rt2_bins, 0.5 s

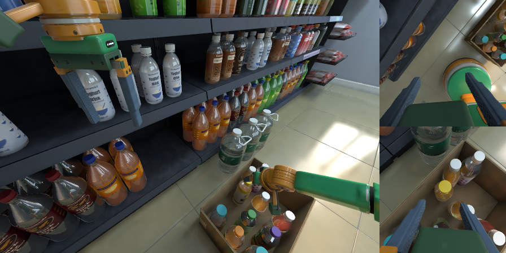R 453 -225 325, 45 -5 -89, -11 -99 0, 61. L 336 182 701, 0 0 -100, 0 -100 0, 80. Camera 137 9 858, 77 9 -64, 11 -99 0

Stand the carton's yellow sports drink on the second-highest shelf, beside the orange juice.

0 137 125 101 128 119 127 70 128 128 128 128 128 128 0
